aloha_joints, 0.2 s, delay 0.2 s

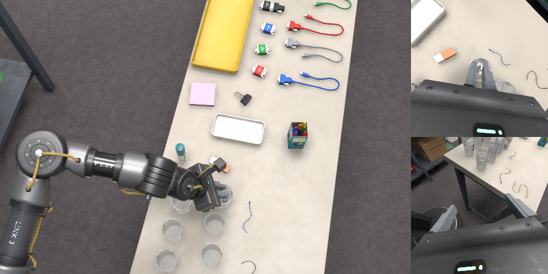R joints 65 45 -46 134 -68 0 -104, 436 -95 987, 17 78 -60, 96 -1 27, 110. L joints 116 43 -122 99 -49 -4 -51, 658 307 958, 51 -15 -85, -28 -96 0, 12. Torso joints 654. Camera 455 9 2143, 19 35 -92, 85 -53 -3
[2.024, 0.757, -2.122, 1.722, -0.850, -0.063, -0.887, 0.11, 1.133, 0.787, -0.801, 2.347, -1.179, -0.006, -1.809, 1.00, 0.654]

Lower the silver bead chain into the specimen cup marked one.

[2.048, 0.756, -2.113, 1.723, -0.873, -0.045, -0.880, 0.48, 1.132, 0.788, -0.800, 2.348, -1.179, -0.006, -1.809, 1.00, 0.654]
